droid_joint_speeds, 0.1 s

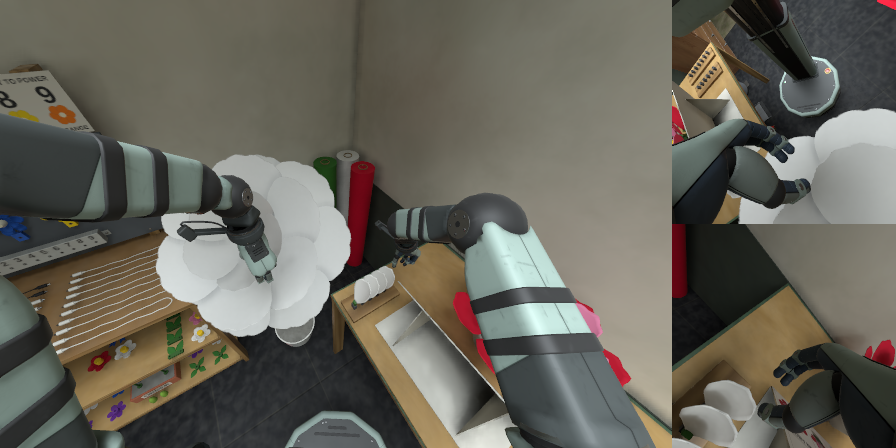R joints 112 -3 14 75 34 -25 48, 581 -194 201, -15 25 -96, 47 -83 -29, 31, tips 12 18 104, 20 61 105, 6 61 105, -8 34 55. L joints 161 0 3 117 -7 -46 -129, 421 194 397, 39 32 -86, 62 60 51, 31, tips 13 -18 104, 20 -61 106, 5 -61 105, -8 -34 55. Torso joints 840. Base. Camera 137 3 826, 71 2 -71, 3 -100 0

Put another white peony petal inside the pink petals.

[-0.12, -0.08, -0.02, -0.18, -0.04, -0.03, -0.08, 0.61, 0.000, 0.000, 0.000, 0.000, 0.000, 0.000, 0.000, 0.000, 0.000, 0.000, 0.000, 0.000, 0.00, 0.00, 0.00, 0.00, 0.00, 0.00, 0.00, 0.61, 0.000, 0.000, 0.000, 0.000, 0.000, 0.000, 0.000, 0.000, 0.000, 0.000, 0.000, 0.000, 0.000, 0.000, 0.000, 0.00]
